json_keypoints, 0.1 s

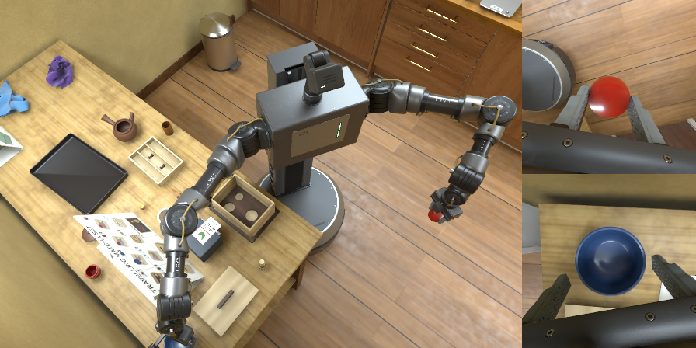R 583 -687 93, 17 -16 -97, -69 -73 0, 110. L 486 358 64, 0 0 -100, 100 2 0, 53. Base. Camera 790 -396 1453, -45 11 -88, 33 94 -5
{"right": {"points": [562.1, -667.1, 209.2, 627.7, -639.6, 92.7, 538.2, -733.9, 92.6]}, "left": {"points": [485.1, 358.2, 183.8, 522.0, 358.7, 63.9, 449.1, 357.2, 63.6]}, "base": [0.0, 0.0, 0.000]}

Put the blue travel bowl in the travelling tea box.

{"right": {"points": [562.7, -667.8, 208.6, 628.0, -640.4, 91.9, 538.6, -734.7, 92.1]}, "left": {"points": [485.2, 358.2, 183.7, 520.1, 358.7, 63.9, 451.1, 357.2, 63.6]}, "base": [-0.2, 0.0, 0.000]}
